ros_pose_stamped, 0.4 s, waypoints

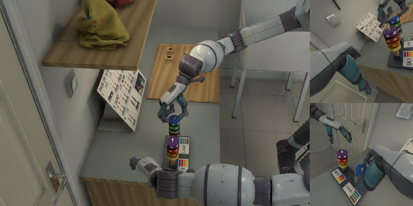R 686 192 175, -14 35 -92, 88 47 4, 25, tips 24 27 134, 25 88 135, 9 56 79. L 765 486 145, 17 -18 -97, -67 70 -25, 119, tips 22 14 152, 30 -130 154, 6 -130 154. Base. Camera 601 1228 1225, 12 -73 -67, -99 -12 -4
right_pose: {position: {x: 0.6864, y: 0.1917, z: 0.1748}, orientation: {x: -0.499, y: -0.845, z: -0.118, w: 0.155}}
right_gripper: {position: 0.0249}
right_thumb: {thumb_x: 0.0245, thumb_y: 0.0268, thumb_z: 0.1335}
right_index: {index_x: 0.0250, index_y: 0.0880, index_z: 0.1350}
right_middle: {middle_x: 0.0087, middle_y: 0.0561, middle_z: 0.0788}
left_pose: {position: {x: 0.7648, y: 0.4856, z: 0.1452}, orientation: {x: -0.368, y: 0.921, z: -0.119, w: 0.047}}
left_gripper: {position: 0.1190}
left_thumb: {thumb_x: 0.0216, thumb_y: 0.0136, thumb_z: 0.1519}
left_index: {index_x: 0.0299, index_y: -0.1296, index_z: 0.1536}
left_middle: {middle_x: 0.0058, middle_y: -0.1302, middle_z: 0.1545}
base: {forward: 0.0000, left: 0.0000, turn_left: 0.000}

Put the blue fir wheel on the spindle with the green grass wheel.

right_pose: {position: {x: 0.6864, y: 0.1918, z: 0.1755}, orientation: {x: -0.499, y: -0.845, z: -0.118, w: 0.154}}
right_gripper: {position: 0.0241}
right_thumb: {thumb_x: 0.0240, thumb_y: 0.0263, thumb_z: 0.1335}
right_index: {index_x: 0.0249, index_y: 0.0881, index_z: 0.1351}
right_middle: {middle_x: 0.0087, middle_y: 0.0562, middle_z: 0.0789}
left_pose: {position: {x: 0.7648, y: 0.4856, z: 0.1453}, orientation: {x: -0.368, y: 0.921, z: -0.119, w: 0.047}}
left_middle: {middle_x: 0.0058, middle_y: -0.1301, middle_z: 0.1545}
base: {forward: -0.0001, left: 0.0001, turn_left: 0.000}
